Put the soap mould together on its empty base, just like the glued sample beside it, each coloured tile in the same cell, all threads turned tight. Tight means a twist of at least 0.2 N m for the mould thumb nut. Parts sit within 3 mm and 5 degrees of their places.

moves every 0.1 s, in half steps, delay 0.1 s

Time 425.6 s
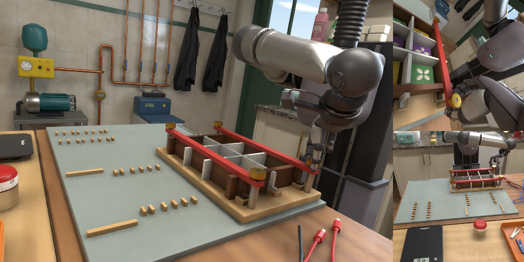C514 R562539375501600500524499597029t513518604i520560605m505560605r492534555e530484418

R501498501499372501500e550440484
R500498500501372501500
R500498500501372501500
R500500500500370500500
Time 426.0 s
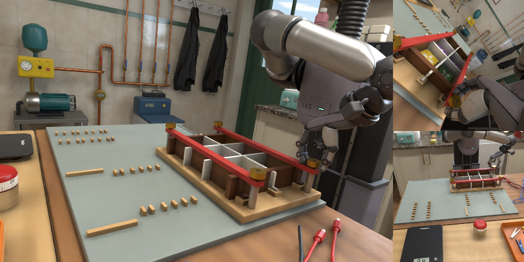C514 R562539375500600500447500585029t513518604i520560605m505560605r492534555e538476415

R500500500500372500500
R501498501500372500500
R501498501500372500500
R501498501501372499500
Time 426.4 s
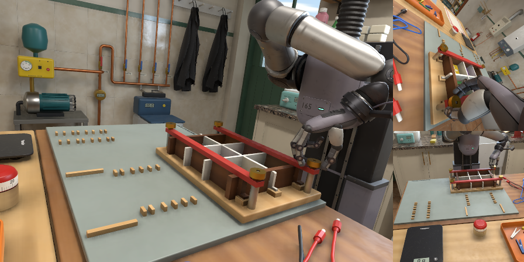C514 R561539374500600500402500521029t513518604i520560605m505560605r492534555e537470419

R501498501501372499500
R501500501500372497500
R499500501499372499500
R499498501499374499500
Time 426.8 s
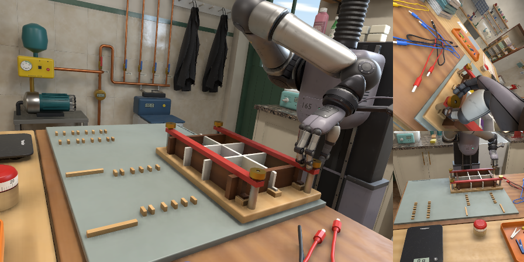C514 R562539374500600501417501444030t513518604i520560605m505560605r492534555e528465429

R500498503500374500500
R500498500500380500500t499501500
R500500500499416499500
R500500497499458499500
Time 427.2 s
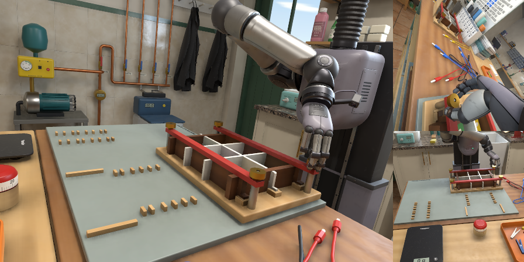C514 R561539375499600501480501402029t513518604i520560605m505560605r492534555e516466444

R501500499
hold
hold
R500500500500504500500t500504500i500496500m500496500
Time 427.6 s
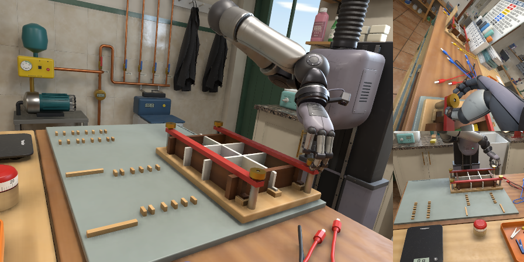C514 R562539375500600500490500400029t512519604i520560605m505560605r492534555e514467448

R500500500500506500500t500508500i500492500m500492500
R501500499500514500500t501507499i500497500m500497500
R501498499500524500500t501514496i499496498m500496498r500500498
R501500499500544500500t503521493i499493497m500495497
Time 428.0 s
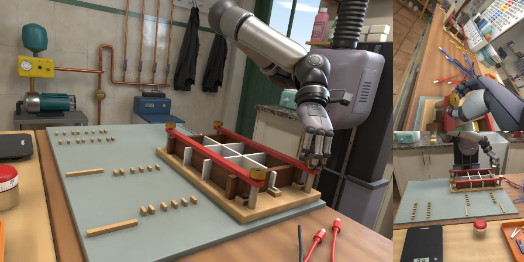C514 R561539375500600500485500401022t512522605i520556606m505555605r492534555e514466447

R502500496500564500500t503522492i499491497m500493497r500500497
R502498496501588501500t504521492i499490497m500493497
R500498494501608501500t504523492i498487497m499491497r500500498e555492421
R500498494500618503500r500500498
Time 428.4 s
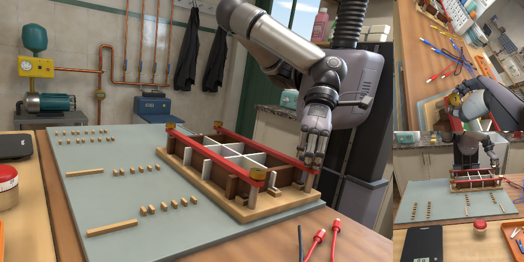C514 R561539376501600501446501416018t511524604i520556605m505554604r492534552e519465440

R500498494500622503500t505524491r500500498
R500498494500624503500t507525491r500500498
R500498494500624503500
R497498494500624503500i498490496r500501498
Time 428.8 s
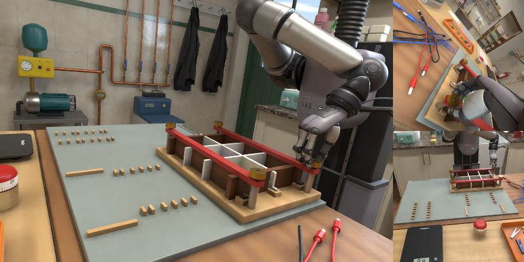C514 R562539375501600501403501476018t509523604i520554605m504553604r492534550e530465427

R497498494500622503500
R497498494500622503500
R496498496500622503500
R496498496499624501500t509525491r500501499
